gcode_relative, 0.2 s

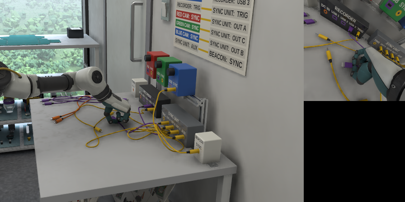R 432 -536 -4, 8 11 -99, 82 -57 0, 0, tips 17 38 105, 23 52 106, 7 43 67, -9 40 60, -21 40 54. Base. Camera -461 -1366 494, 76 57 -31, 61 -79 3

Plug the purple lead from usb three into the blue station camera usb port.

G91 G1 X0.2 Y0.0 Z6.9
M100 (thumb) -0.5 -3.8 3.6
M100 (index) -1.2 3.4 3.5
M100 (middle) 0.0 0.0 -1.9
M100 (ring) 0.1 0.5 -1.6
M100 (little) -0.3 -0.1 -1.3
